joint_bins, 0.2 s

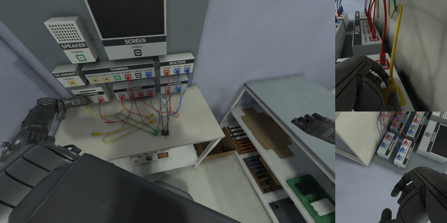R joints -18 65 25 118 99 -39 -103, 500 -361 1119, 90 -8 -42, 9 100 0, 13, tips 15 22 90, 15 57 91, 6 36 62, -8 34 55, -18 33 50. L joints -4 60 21 44 118 -61 -145, 407 696 915, 62 39 -67, -56 83 -4, 5, tips 13 -27 90, 16 -52 91, 6 -38 52, -8 -37 47, -18 -35 43. Torso joints 796. Base. Head 21 52. Camera 119 25 1460, 58 22 -79, 35 -94 0

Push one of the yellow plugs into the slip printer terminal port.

128 128 128 128 128 128 128 42 128 128 128 128 128 128 128 128 128 128 128 128 128 128 128 125 129 128 133 126 132 130 0 128 128 128 128 128 128 128 128 128 128 128 128 128 128 128 128 128 128 128 128 128
